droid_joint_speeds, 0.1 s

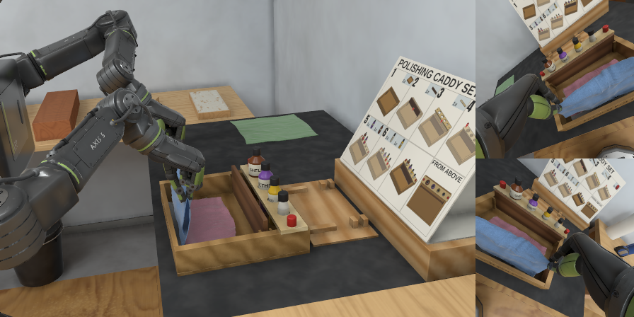R joints 72 66 -61 128 62 -82 58, 445 -238 151, 0 5 -100, 100 3 0, 0, tips 16 39 126, 18 52 126, 6 45 62, -10 43 56, -22 42 51. L joints 110 16 -102 115 -113 81 -73, 436 -20 154, 1 -5 -100, -100 -5 -1, 0, tips 15 -38 125, 16 -53 126, 6 -45 63, -10 -43 56, -22 -42 51. Torso joints 371. Base. Camera 386 -1121 591, 17 91 -39, 98 -20 -5

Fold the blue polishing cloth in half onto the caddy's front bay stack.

[-0.04, -0.04, -0.03, -0.10, -0.06, 0.06, -0.05, 1.00, 0.000, 0.000, 0.000, 0.000, 0.000, 0.000, 0.000, 0.000, 0.000, 0.000, 0.000, 0.000, 0.000, 0.000, 0.000, -0.05, -0.01, -0.03, -0.09, -0.05, -0.05, -0.06, 1.00, 0.000, 0.000, 0.000, 0.000, 0.000, 0.000, 0.000, 0.000, 0.000, 0.000, 0.000, 0.000, 0.000, 0.000, 0.000, 0.000, 0.000, 0.000, 0.00]
